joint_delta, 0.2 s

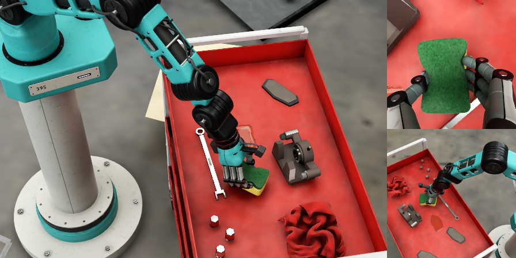R joints -34 62 83 -3 11 83, 555 385 796, 31 28 -91, 67 -74 0, 41, tips 0 -34 121, 19 21 122, 0 22 123, -19 23 123. Camera 1322 -54 2089, -58 23 -78, 37 93 0

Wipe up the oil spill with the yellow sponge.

R449472560543466584484t500509499i500495500m500495499r500496499
